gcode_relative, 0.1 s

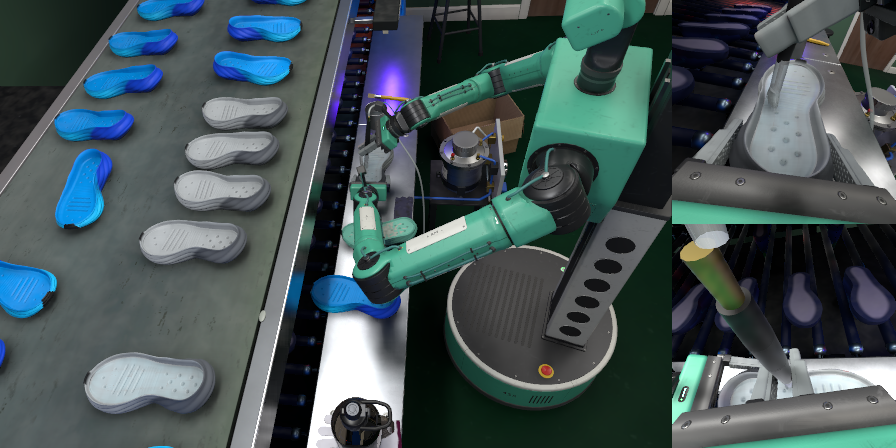R 633 -82 810, 73 31 -61, 39 -92 0, 15. L 595 -47 721, 25 -88 -40, -96 -28 0, 97. Base. Camera 151 981 1920, 32 -53 -78, -92 -38 -11

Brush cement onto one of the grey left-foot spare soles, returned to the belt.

T1 G91 G1 X4.8 Y-31.1 Z-1.5 A0.0 B0.0 C0.0 S0.3
T2 G91 G1 X0.4 Y0.2 Z-0.3 A0.0 B0.0 C0.0 S90.6
